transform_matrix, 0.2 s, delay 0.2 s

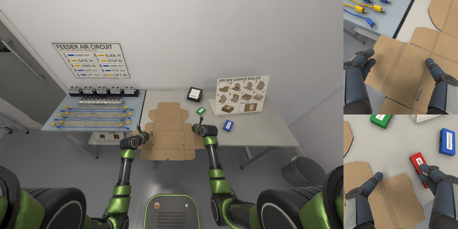R 593 -222 852, 51 -37 -78, -32 -92 23, 78, tips 0 -48 146, 12 47 147, -12 47 146. L 544 212 845, 57 24 -78, 33 -94 -6, 110, tips 0 64 146, 12 -63 146, -12 -63 147. Base. Head 0 52. Camera 108 0 1645, 61 0 -79, 0 -100 0
right matrix: 0.801 -0.320 0.506 0.593 -0.130 -0.918 -0.374 -0.222 0.584 0.234 -0.777 0.852; gripper: 0.078; thumb: 0.000 -0.048 0.146; index: 0.012 0.047 0.147; middle: -0.012 0.047 0.146
left matrix: 0.752 0.325 0.574 0.544 0.222 -0.944 0.244 0.212 0.621 -0.056 -0.782 0.845; gripper: 0.110; thumb: 0.000 0.064 0.146; index: 0.012 -0.063 0.146; middle: -0.012 -0.063 0.147
base: 0.000 0.000 0.000
head: -0.001 0.909

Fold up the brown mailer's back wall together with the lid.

right matrix: 0.601 0.109 0.792 0.637 0.458 -0.859 -0.229 -0.206 0.655 0.500 -0.566 0.860; gripper: 0.068; thumb: 0.000 -0.044 0.146; index: 0.012 0.043 0.147; middle: -0.012 0.043 0.146
left matrix: 0.460 -0.129 0.879 0.493 -0.172 -0.984 -0.054 0.108 0.871 -0.126 -0.474 0.848; middle: -0.012 -0.062 0.146
head: -0.003 0.910
